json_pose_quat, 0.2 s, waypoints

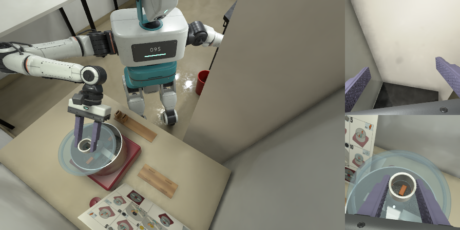R 487 -339 1035, 60 -38 -71, -53 -85 0, 49. L 393 391 1137, 72 -46 -52, -50 -86 6, 128. Base. Camera 744 -131 1627, -45 20 -87, 27 96 8
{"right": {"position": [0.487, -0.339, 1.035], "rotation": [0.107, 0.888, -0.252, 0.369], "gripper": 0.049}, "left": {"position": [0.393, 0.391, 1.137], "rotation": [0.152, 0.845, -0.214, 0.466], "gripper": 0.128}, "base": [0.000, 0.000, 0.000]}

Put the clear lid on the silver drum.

{"right": {"position": [0.478, -0.328, 1.029], "rotation": [0.102, 0.892, -0.240, 0.370], "gripper": 0.039}, "left": {"position": [0.393, 0.392, 1.137]}}
